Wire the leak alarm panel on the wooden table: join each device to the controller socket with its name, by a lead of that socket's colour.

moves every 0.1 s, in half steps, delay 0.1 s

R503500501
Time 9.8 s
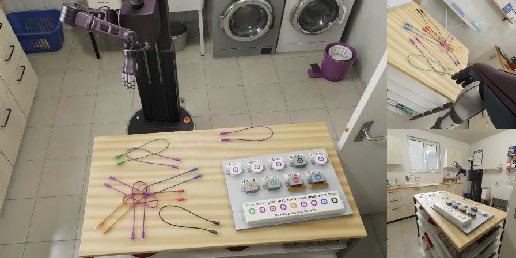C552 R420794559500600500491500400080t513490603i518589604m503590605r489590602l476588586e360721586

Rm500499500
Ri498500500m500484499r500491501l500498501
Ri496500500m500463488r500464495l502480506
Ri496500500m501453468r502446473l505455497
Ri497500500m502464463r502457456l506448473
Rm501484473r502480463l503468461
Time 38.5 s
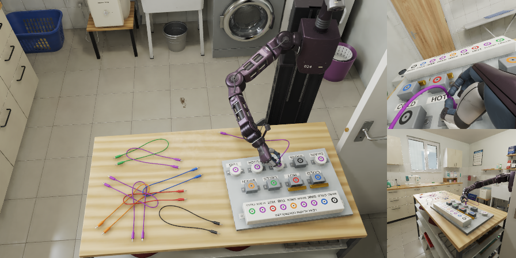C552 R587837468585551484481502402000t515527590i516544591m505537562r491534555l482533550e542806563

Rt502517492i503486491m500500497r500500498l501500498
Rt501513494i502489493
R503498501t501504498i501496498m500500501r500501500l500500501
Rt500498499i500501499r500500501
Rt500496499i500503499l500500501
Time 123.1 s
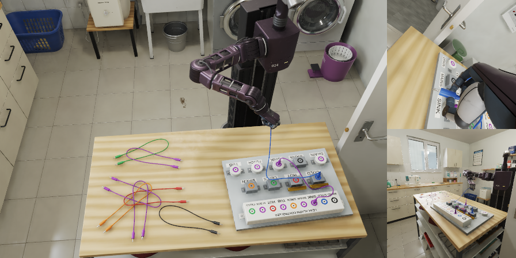C552 R576811499499599488596498472000t514530589i516547592m506537553r491536547l482535543e498767544

R507450500483514503500
R504466500489508502500
R503484501494504501500
R503494501498502501500
hold
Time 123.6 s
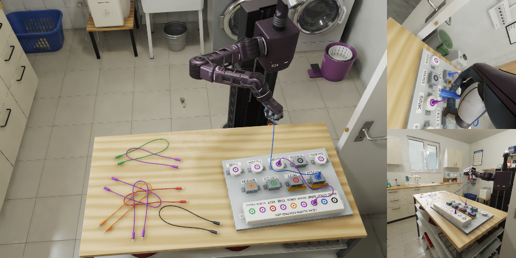C552 R577799498494597475592496461000t512530589i516547592m506537553r491536547l482535543e498763545

hold
hold
Rt504514493
B500501500
B504507500
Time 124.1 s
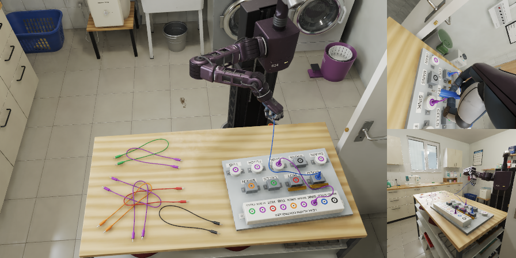C552 R577799498494597475592496461000t512530589i516547592m506537553r491536547l482535543e498763545

B512517500
B520529500
B526539500
B531547500
B534550499
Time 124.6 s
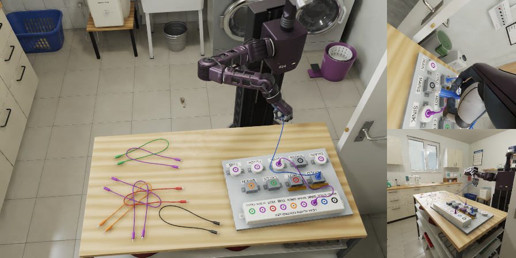C552 R589799495494597475592496461000t513530589i516547592m506537553r491536547l482535543e512763541

B534550499
B531546500
B526540500
B521531500
B513519500
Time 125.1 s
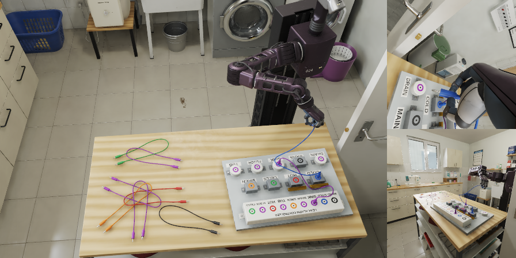C552 R620799487494597475592496461000t513530589i516547592m506537553r491536547l482535543e541763534

hold
hold
hold
hold
Rt504514494i503483488
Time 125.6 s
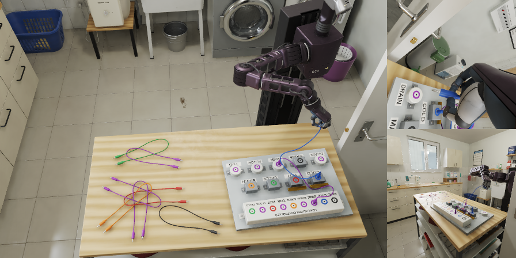C552 R624799486494597475592496461000t513530589i516547592m506537553r491536547l482535543e546764533

hold
hold
hold
R502500492497502502500
R505502481492506502500
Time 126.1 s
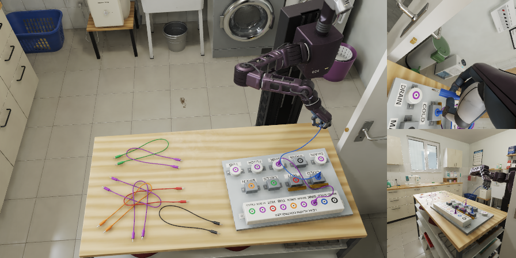C552 R625799486494597475592496461000t513530589i516547592m506537553r491536547l482535543e546763533

R506504461487510506500
R506506445481516507500
R504508427476520510500
R505508417471524511500
R506510410470524512500
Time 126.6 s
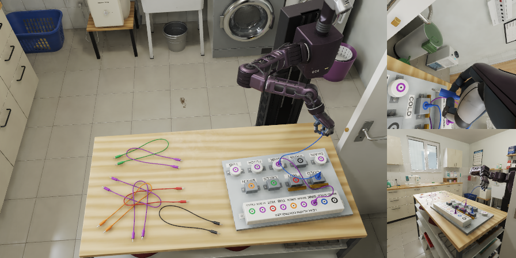C552 R625800474486592465588495452000t514530589i516547592m506537553r491536547l482535543e550761528

R507510409469524514500e550486460
R507510409470526516500
R506510410470526516500
R505512408471526518500
R506512407469524519500
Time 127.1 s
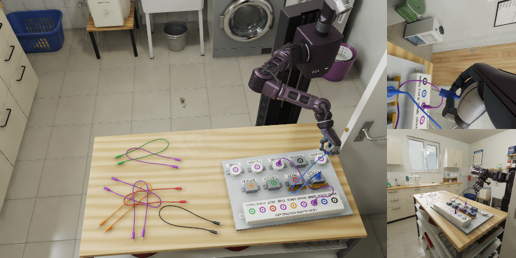C552 R625803451466579449577492436000t514530590i516547592m506537553r491536547l482535543e563759518

R506510407470524521500
R507512409470524521500e584512460
R506518414473524521500
R506526426474524523500
R504540446478522521500
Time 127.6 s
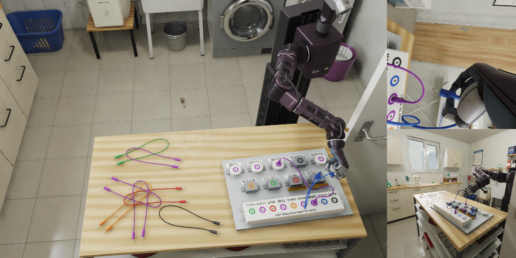C552 R626806428443558442564487424000t514530589i516547592m506537553r491536547l482535543e582762508

R505550462480518517500
R503560482485512514500
R501564494491508508500
R501558502496504505500
R502546503
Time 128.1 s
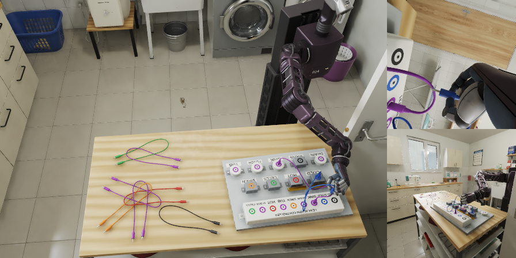C552 R626818419429542444555484418000t514530589i516547592m506537553r491536547l482535543e597774503

R502532503e509518499
R501520502e504508500
Rt503516491i503484489e504502500
hold
R502498503
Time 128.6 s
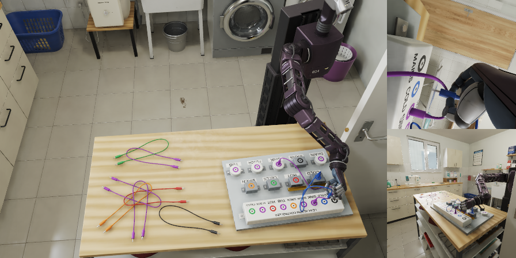C552 R626826419428541444555484418000t514530589i516547592m506537553r491536547l482535543e600779502

hold
hold
R497504502502500499500
R493510500504500500500
R490518499506500499500
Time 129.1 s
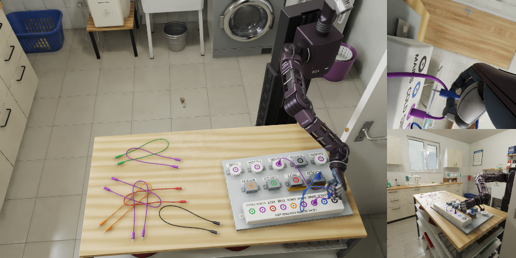C552 R626827419428542444555484418000t513530589i516547592m506537553r491536547l482535543e600779502

R492520498506500499500
R493518500504500500500
R498512501
hold
hold
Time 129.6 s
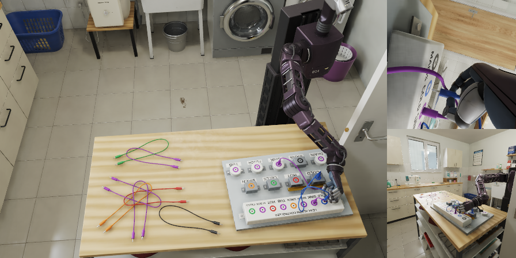C552 R624831418428544446554488417000t513530589i516547592m506537553r491536547l482535543e599781502

hold
R499500503502500499500
R499502503502500496500
R501502502
R502504503
R502506503
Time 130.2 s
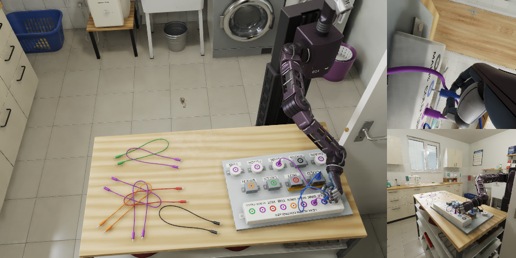C552 R623832418429546447554488417000t513530589i516547592m506537553r491536547l482535543e599781502

R500506504
hold
hold
R501502502
hold
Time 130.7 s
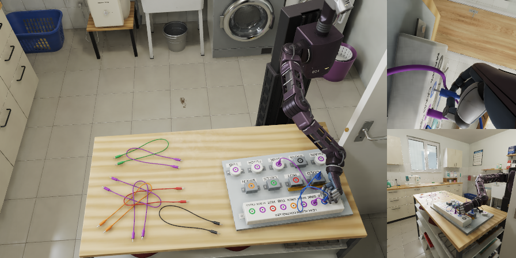C552 R623833418429546447554488417000t513530589i516547592m506537553r491536547l482535543e599782502

R502500503
hold
R499500503
R499502503
R499504503
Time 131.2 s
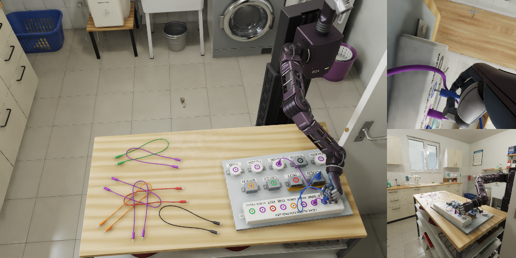C552 R623833418429546447554488417000t513530589i516547592m506537553r491536547l482535543e599782502

R499508503
R501510502
R501510502
R501506502
hold
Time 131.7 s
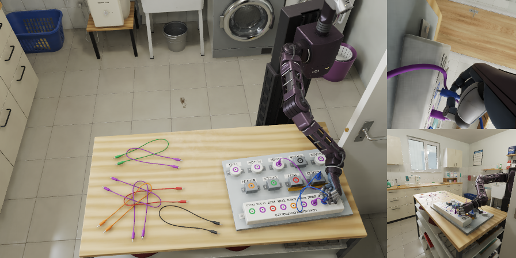C552 R623835418429546447554487417000t513530589i516547592m506537553r491536547l482535543e600783503

hold
hold
hold
R499500503t504514494i503485490
R499498503t503507497i502492494m500500503r500499503l501499502
Rt502498501i500502498m500500506r501498507l501498505
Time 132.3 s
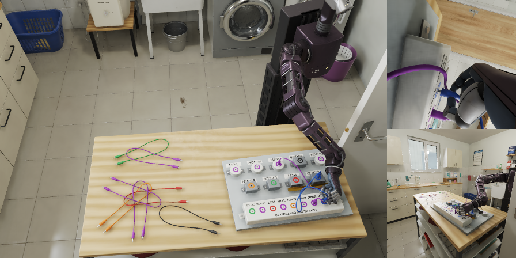C552 R623835418429546447554487417000t513530589i516548592m506537553r491536547l482535543e600783503

R501498502t501494502i499506499m500499509r500499505l501498506
R504490502t501494502i498506500l500499504
R507482503t500495501i498505500m500499503r500500502l500500502
R507476503t500498500m499500501l500500501
R507478503i499501500r500500502
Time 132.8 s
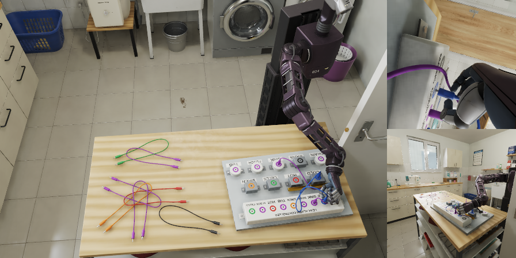C552 R624833418429546447554488417008t515525591i515554592m506536562r491534553l482533549e599782503

R504484502t500501500i500499500l500500501
Rr500500501
hold
hold
R500498500t500504500i500495500
R499498498501500502500i501495500
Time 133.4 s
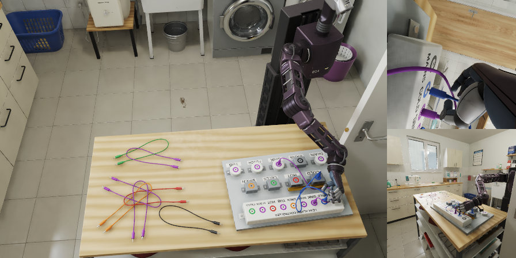C552 R624831418429546447554488417008t514525590i515555592m505536562r492534555l482533550e599781502

R499500498i501495500
Ri501495500
Rt500501500i500495500
Rt500497500i500495500
Ri500495500
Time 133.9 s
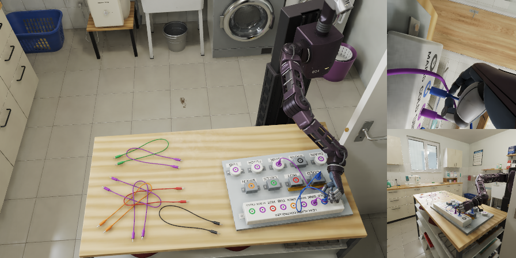C552 R624831417429546447554489417001t514528591i516547592m505536562r492534555l482533550e599781502

Rt500497500i501495499
Ri501495499
Ri501495498
Rt500505499i500497498
Rt501511496i501493495m501500498r500500498l501500498
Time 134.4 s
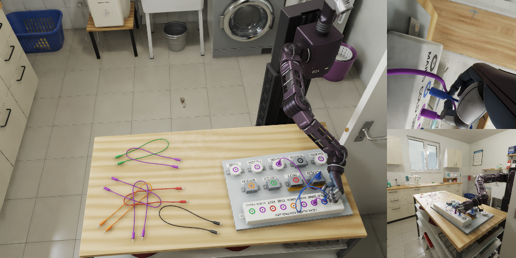C552 R624831417429546447554489417001t514525591i516541591m505536562r492534555l482533550e599781502

Rm501500497
Rt501510496i501492495r500500497
Rt501510496i501491495m500500497l501500498
Ri501491494m500500497r500500498
Rt501511495r500500498l500500498
